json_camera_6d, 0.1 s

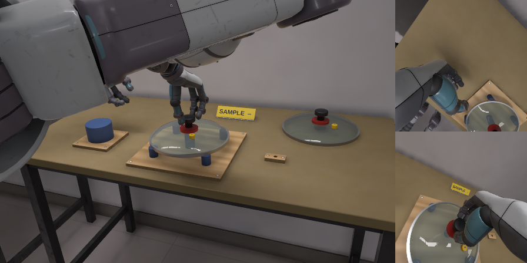R -27 -49 1065, 6 91 41, 66 -35 66, 41, tips 22 27 153, 34 88 154, 9 89 154. L -248 -133 1195, 70 68 -20, 42 -63 -65, 43, tips 21 -27 153, 30 -89 155, 6 -90 154. Camera 525, -5 -90 -42
{"right": {"position": [-0.027, -0.049, 1.065], "rotation": [-0.746, -0.232, 0.624, 0.663, -0.346, 0.664], "gripper": 0.041, "thumb": [0.022, 0.027, 0.153], "index": [0.034, 0.088, 0.154], "middle": [0.009, 0.089, 0.154]}, "left": {"position": [-0.248, -0.133, 1.195], "rotation": [0.573, -0.375, 0.728, 0.420, -0.628, -0.655], "gripper": 0.043, "thumb": [0.021, -0.027, 0.153], "index": [0.030, -0.089, 0.155], "middle": [0.006, -0.090, 0.154]}}

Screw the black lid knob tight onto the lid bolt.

{"right": {"position": [-0.028, -0.048, 1.065], "rotation": [-0.957, -0.069, 0.282, 0.285, -0.414, 0.864], "gripper": 0.040, "thumb": [0.022, 0.028, 0.153], "index": [0.034, 0.088, 0.154], "middle": [0.009, 0.089, 0.154]}, "left": {"position": [-0.248, -0.132, 1.196], "rotation": [0.573, -0.375, 0.729, 0.421, -0.628, -0.654], "gripper": 0.042, "thumb": [0.022, -0.027, 0.153], "index": [0.030, -0.089, 0.155], "middle": [0.006, -0.091, 0.154]}}
